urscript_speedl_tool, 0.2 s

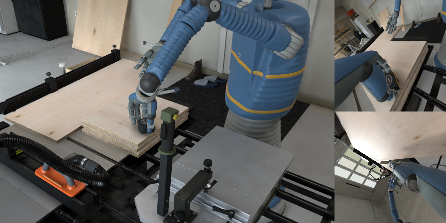R -128 739 2025, -22 -67 -71, -11 74 -66, 45, tips 92 165 118, 47 228 154, 8 245 163, -31 231 155. L -94 873 1395, 0 100 0, 37 0 -93, 68, tips 27 -27 198, 37 -121 200, 7 -121 200, -22 -115 194. Camera 962, 0 50 87, 100 -1 0

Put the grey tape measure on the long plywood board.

speedl(in_tool([0.001, 0.002, 0.001, 0.00, 0.00, 0.00]), a=5) # right
rq_move(179) # right
set_thumb([0.000, 0.000, 0.000]) # right
set_index([0.000, 0.000, 0.000]) # right
set_middle([0.000, 0.000, 0.000]) # right
set_ring([0.000, 0.000, 0.000]) # right
speedl(in_tool([-0.006, -0.067, -0.131, 0.00, 0.02, -0.09]), a=5) # left
rq_move(166) # left
set_thumb([0.000, 0.000, 0.000]) # left
set_index([0.000, 0.000, 0.000]) # left
set_middle([0.000, 0.000, 0.000]) # left
set_ring([0.000, 0.000, 0.000]) # left
